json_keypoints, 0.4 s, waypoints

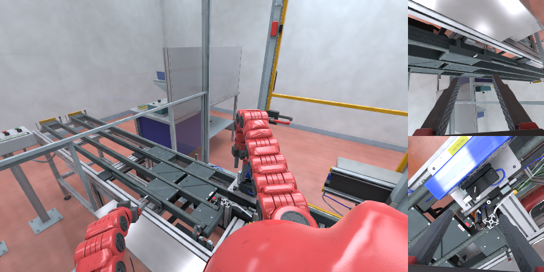R 378 -706 201, 2 -3 -100, -71 71 -3, 80. L 624 -323 178, 55 -61 -56, 74 67 0, 56. Head -55 27. Camera 136 -79 719, 51 -73 -46, -82 -57 0
{"right": {"points": [375.6, -702.3, 320.6, 412.8, -741.1, 202.2, 342.2, -670.4, 199.0]}, "left": {"points": [557.4, -249.3, 245.9, 652.0, -297.5, 178.4, 595.6, -348.4, 178.4]}, "head": [-0.961, 0.471]}

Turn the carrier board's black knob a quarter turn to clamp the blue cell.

{"right": {"points": [375.8, -702.0, 309.9, 413.0, -740.9, 191.6, 342.4, -670.1, 188.4]}, "left": {"points": [557.3, -248.8, 236.2, 652.0, -297.0, 168.8, 595.6, -347.9, 168.8]}, "head": [-0.959, 0.474]}
